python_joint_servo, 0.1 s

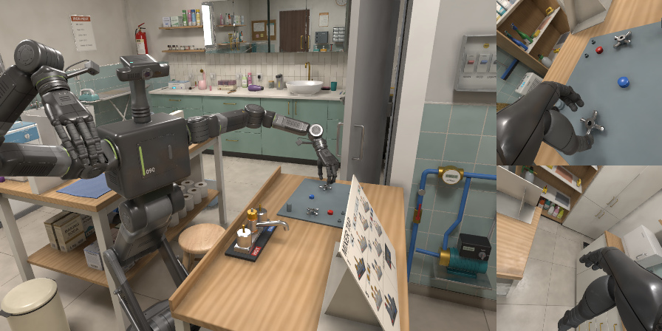R joints 140 65 -85 100 -82 105 -144, 367 -340 465, 0 0 -100, 100 0 0, 96, tips 15 -12 123, 21 106 124, 4 106 125, -13 107 122, -28 104 102. L joints 97 91 -112 64 135 -54 -67, 381 646 58, 5 -3 -100, -92 38 -5, 50, tips 15 -15 124, 23 -80 125, 6 -79 125, -10 -40 66, -21 -39 59. Torso joints 327. Base. Camera 1116 -592 703, -65 66 -37, 72 69 -4
right.servo_j([2.450, 1.139, -1.481, 1.746, -1.427, 1.835, -2.512])
right.gripper.move(0.096)
right.move_thumb(0.015, -0.012, 0.123)
right.move_index(0.021, 0.106, 0.124)
right.move_middle(0.004, 0.106, 0.125)
right.move_ring(-0.013, 0.107, 0.122)
right.move_little(-0.028, 0.104, 0.102)
left.servo_j([1.692, 1.583, -1.957, 1.122, 2.354, -0.938, -1.165])
left.gripper.move(0.050)
left.move_thumb(0.015, -0.015, 0.124)
left.move_index(0.023, -0.080, 0.125)
left.move_middle(0.006, -0.079, 0.125)
left.move_ring(-0.010, -0.040, 0.066)
left.move_little(-0.021, -0.039, 0.059)
torso.move(0.327)
base.move(0.000, 0.000, 0.000)

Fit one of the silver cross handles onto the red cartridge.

left.servo_j([1.642, 1.561, -1.993, 1.102, 2.440, -0.887, -1.232])
left.gripper.move(0.052)
left.move_thumb(0.015, -0.013, 0.125)
left.move_index(0.023, -0.081, 0.125)
left.move_middle(0.006, -0.081, 0.125)
left.move_ring(-0.010, -0.040, 0.065)
